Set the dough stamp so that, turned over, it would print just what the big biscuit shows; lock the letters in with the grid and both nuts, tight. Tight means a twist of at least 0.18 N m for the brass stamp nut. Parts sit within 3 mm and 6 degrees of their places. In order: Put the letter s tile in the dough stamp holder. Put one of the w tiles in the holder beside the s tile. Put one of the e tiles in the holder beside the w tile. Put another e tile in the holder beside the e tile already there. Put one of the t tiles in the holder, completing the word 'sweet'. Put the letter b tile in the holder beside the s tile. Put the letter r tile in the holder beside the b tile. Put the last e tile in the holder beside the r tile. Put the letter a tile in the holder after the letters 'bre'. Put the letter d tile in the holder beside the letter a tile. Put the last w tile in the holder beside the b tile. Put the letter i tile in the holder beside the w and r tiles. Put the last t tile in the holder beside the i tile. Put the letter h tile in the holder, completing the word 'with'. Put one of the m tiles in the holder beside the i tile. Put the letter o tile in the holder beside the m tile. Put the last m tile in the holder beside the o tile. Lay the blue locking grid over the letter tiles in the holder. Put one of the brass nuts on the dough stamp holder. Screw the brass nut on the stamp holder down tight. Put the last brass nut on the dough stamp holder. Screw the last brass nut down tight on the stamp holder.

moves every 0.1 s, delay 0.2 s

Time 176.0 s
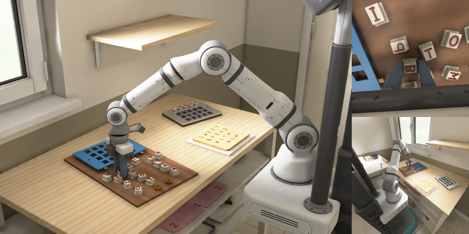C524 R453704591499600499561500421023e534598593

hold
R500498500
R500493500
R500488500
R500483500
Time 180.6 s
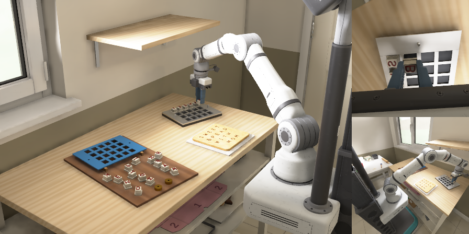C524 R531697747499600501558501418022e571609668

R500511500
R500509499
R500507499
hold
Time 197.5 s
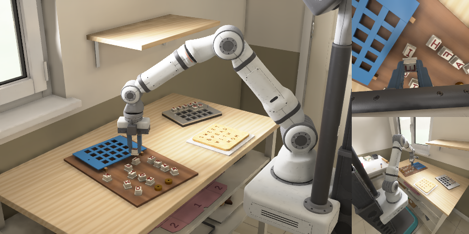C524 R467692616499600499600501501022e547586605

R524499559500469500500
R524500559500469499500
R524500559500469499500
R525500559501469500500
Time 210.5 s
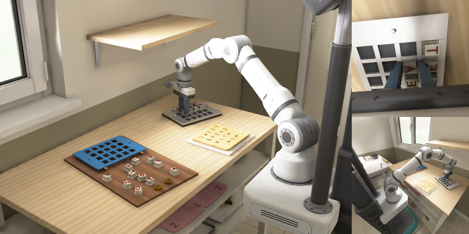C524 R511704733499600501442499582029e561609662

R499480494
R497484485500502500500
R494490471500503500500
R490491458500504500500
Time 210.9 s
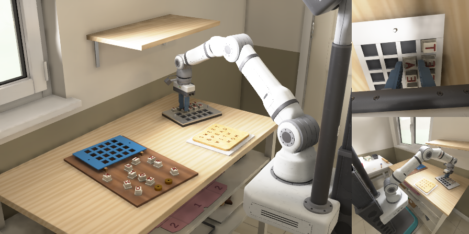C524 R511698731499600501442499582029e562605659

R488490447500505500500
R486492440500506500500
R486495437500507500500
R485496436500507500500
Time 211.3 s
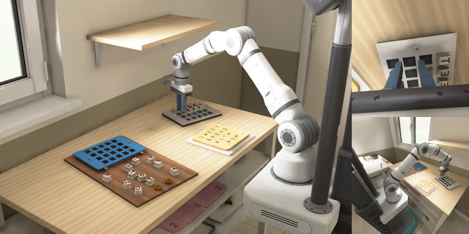C524 R507695714499600501448499585029e561594647

R485497436499507500500
R485499436499507500500
R486500436499507500500
R486499435500506500500
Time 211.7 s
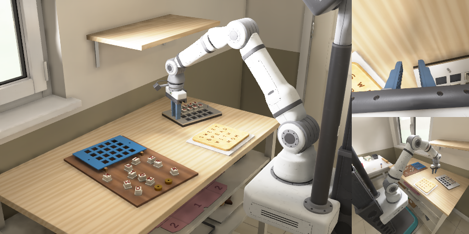C524 R500693688499600501457499590029e561586633

R485499436500506500500
R485499436499506500500
R485500436499507500500
R486500436499507500500
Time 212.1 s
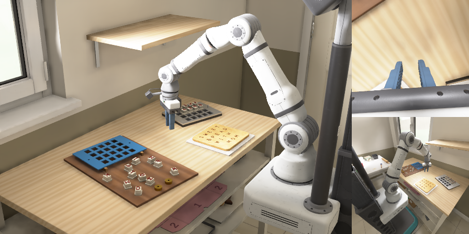C524 R494693661499600502465498594029e560581620

R485499436499507500500
R485499437499507500500
R485500436500506500500
R485500436500506500500
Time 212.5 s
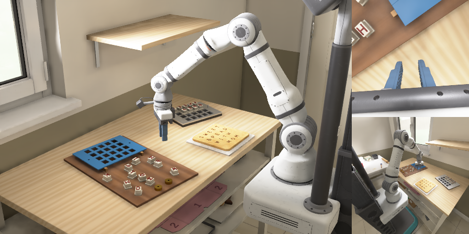C524 R488693635499600501475499597029e559579609

R485500436499507500500
R485500436499507500500
R485501436499507500500
R485501436500506501500
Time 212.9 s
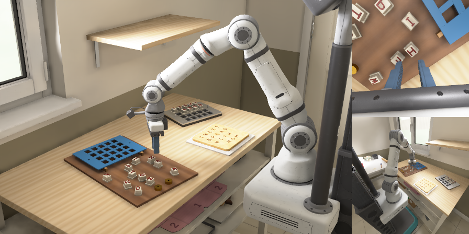C524 R482693609500600501484499599029e556580598

R485503437500506501500
R485506436499507500500
R486508441499506500500
R488509451499505500500
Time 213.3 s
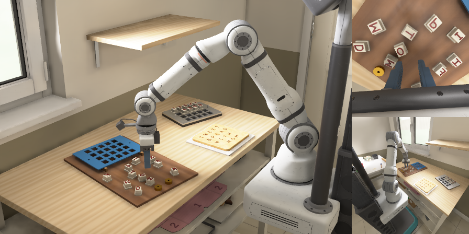C524 R475694583499600501493499600029e551583587

R492507465499504500500
R495506479
R497503490
R499501496500500501500
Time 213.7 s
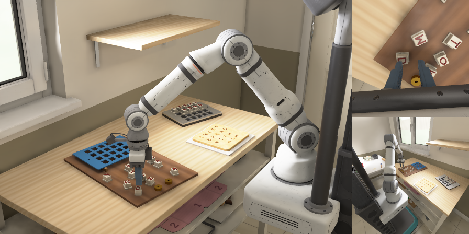C524 R471697564500600500500500600029e546587580

hold
hold
hold
hold
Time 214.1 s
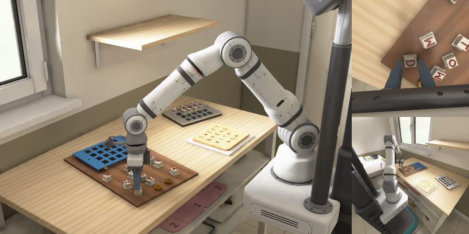C524 R470698563499600500500500600029e546588580

R500507500
R501515500500501500500
R501516500
R500511500
R500505500
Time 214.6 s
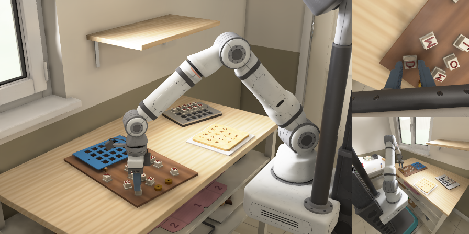C524 R471702563499600500501500600029e544589579

hold
R500500500
hold
R500500500500500500471
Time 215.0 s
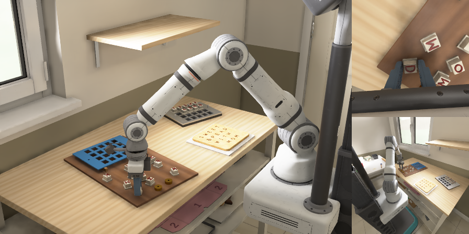C524 R471704563499600500501500600029e544590579

hold
hold
hold
R500499500
R500494500
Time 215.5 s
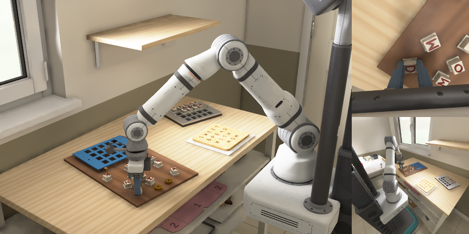C524 R471704563499600500501500600022e544590579

R500488500
R500482500
R501481501
R502484510500504500500
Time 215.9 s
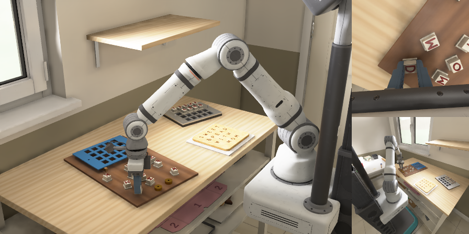C524 R471701563499600500501500600022e545588579

R504489521500509500500
R507491535500515500500
R509491546500520500500
R512492555500524500500
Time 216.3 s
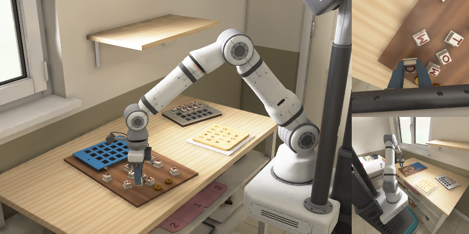C524 R472695568499600500509500600022e549585583

R512494560500526500500
R513496562501527500500
R512497562501527500500
R513498562501528500500
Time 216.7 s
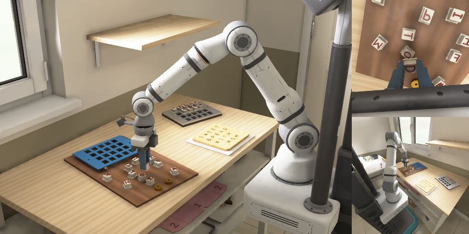C524 R476692591499600500542501591022e554581594

R512499562501528500500
R513499563501527500500
R512500563500527500500
R513500562500527500500
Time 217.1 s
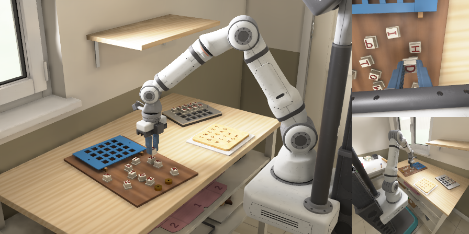C524 R482692616499600501574500567022e557579604

R513500562501527500500
R512499562501527500500
R512499562501527500500
R512500562500527500500
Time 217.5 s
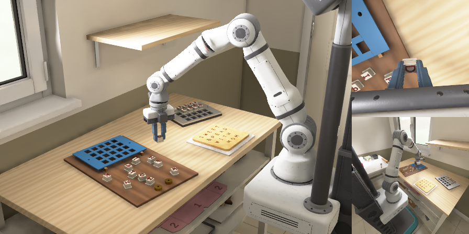C524 R487692642499600501594501535022e559580615

R513500562500527500500
R512500562500527500500
R512500562501527500500
R512500562501527500500
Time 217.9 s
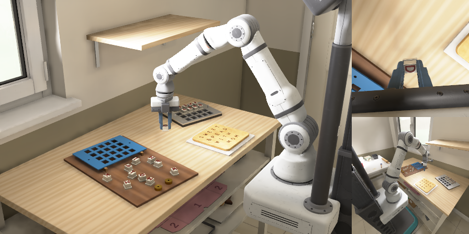C524 R492691667499600500600501497022e559584627

R513500562501527500500
R512501562500527500500
R512503562500527500500
R512505563501527500500
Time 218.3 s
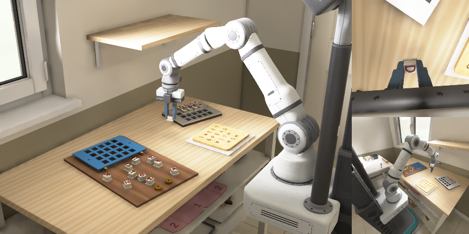C524 R498691693500600501591501459022e559591639

R512506561501526500500
R511508552501523501500
R509509542500518501500
R506507527501512500500
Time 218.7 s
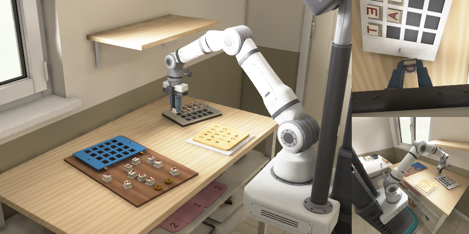C524 R503693718500600500570500429022e559601653

R503504515501507500500
R501502506
R500500502500501500500
hold
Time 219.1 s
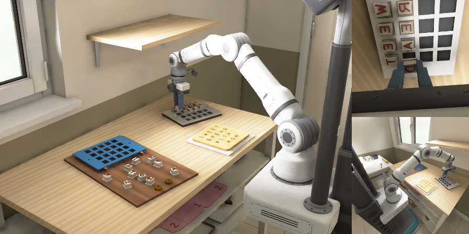C524 R505696728499600501558501418022e559606658

hold
hold
hold
R500506500
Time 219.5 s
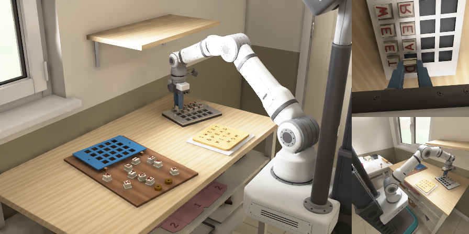C524 R505696728499600501557501418022e559607658

R500513499
R500516499
R500513500
R501508500
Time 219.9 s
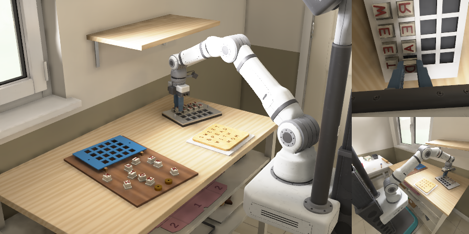C524 R505700728499600501558501418022e558608659

R501506500
R500504500
hold
hold
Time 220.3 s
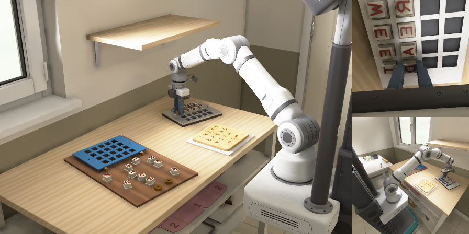C524 R505703728499600501558501418022e558609660

R500500500500500500510
R500500500500500500507
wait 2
R500494500
R500485500
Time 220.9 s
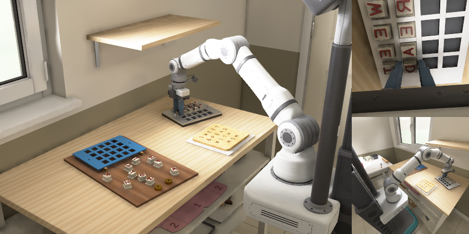C524 R505703728499600501558501418029e558609660

R500480494
R500484484
R499488470500501500500
R499489458
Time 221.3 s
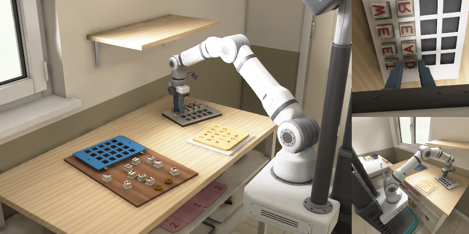C524 R505698727499600501558501418029e559605657

R499490447500502500500
R499493439500502500500
R498496435500502500500
R498497434499502500500
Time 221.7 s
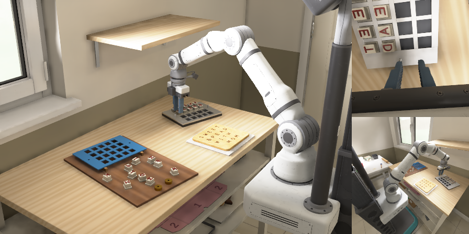C524 R504694709499600501556501417029e561593644

R499498434499502500500
R499499435499503500500
R499499434
R498500435499502500500
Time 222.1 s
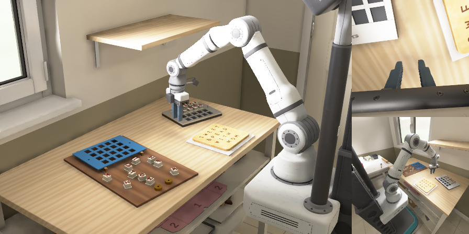C524 R503693682499600501553501415029e564583630

R498500435500502500500
R498499435500503500500
R499499434
R498499435499502500500
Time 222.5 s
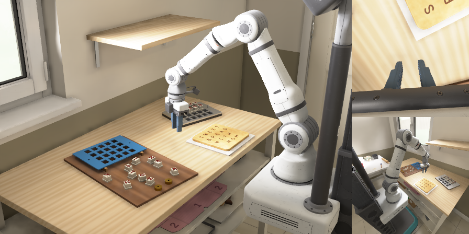C524 R502693655499600501551501414029e567577616

R498500435499502500500
R498501435499502500500
R498502435499502500500
R498504435499502500500
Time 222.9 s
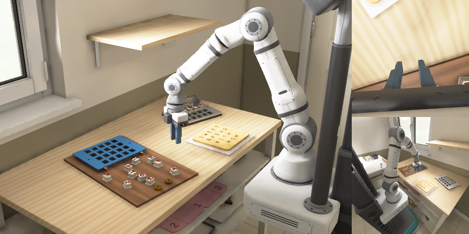C524 R502693628499600501548501412029e569573605

R498507440499502500500
R498509449499502500500
R499509464
R499507478
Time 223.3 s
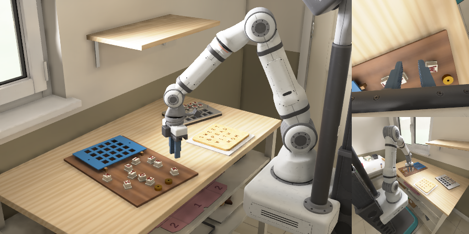C524 R501695603499600500545501411029e568573596

R499504489
R499502496
hold
hold
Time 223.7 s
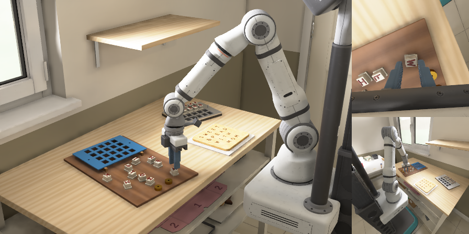C524 R501698594499600500545500410029e567574594

hold
R500507500
R500514500
R500516500
R500511500
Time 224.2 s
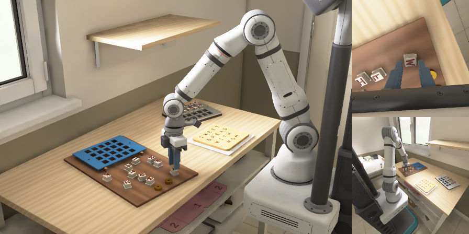C524 R501700594499600499545500410029e565575594

R501505500
hold
R500500500
hold
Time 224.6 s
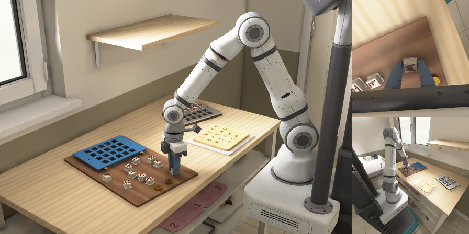C524 R500704594499600499545500410029e563576594

R500500500500500500471
hold
hold
hold
R500499500
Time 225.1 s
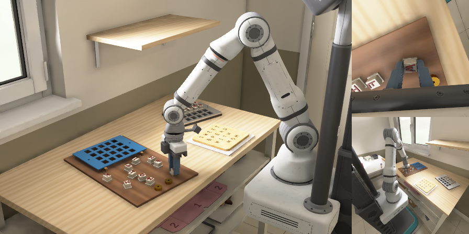C524 R500704594499600499545500410022e563576594

R500494500
R500488500
R500483500
R500481501
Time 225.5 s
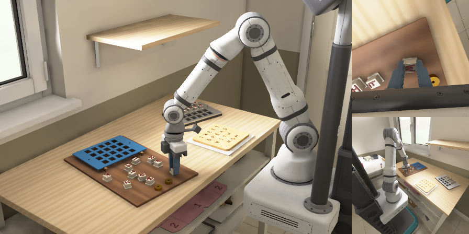C524 R500702594499600499545500410022e564575594

R502484510500494500500
R505488521500486500500
R509490536500476500500
R512490547500469500500
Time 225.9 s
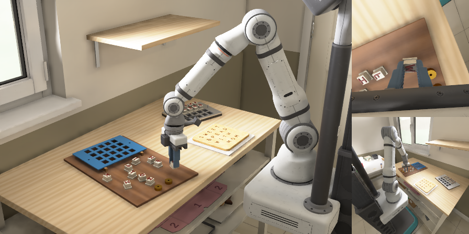C524 R501696597499600499549500413022e569573595

R514492557500463500500
R515494562500460500500
R516497564500458500500
R516498565500457500500
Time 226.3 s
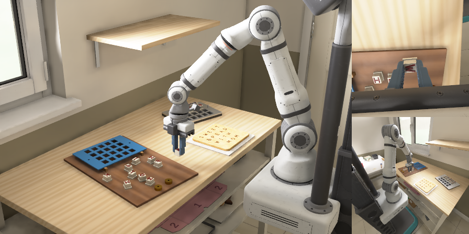C524 R506692617499600499582500443022e574571603

R516499565501457500500
R515500565501457500500
R515500565501457500500
R515500565501457500500
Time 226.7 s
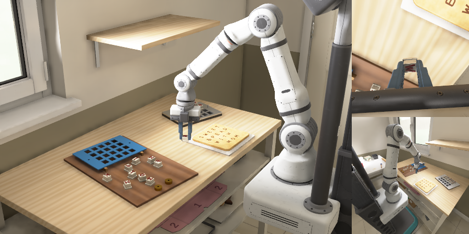C524 R513691643499600499600501499022e575572612

R516500565501457500500
R516500565500457500500
R515500565500457500500
R515501565501457500500
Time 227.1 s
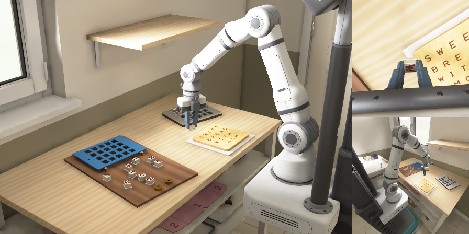C524 R519691669499600499583501556022e575575624

R515501565501457500500
R515501566501457500500
R515501566501457500500
R515502565501457501500
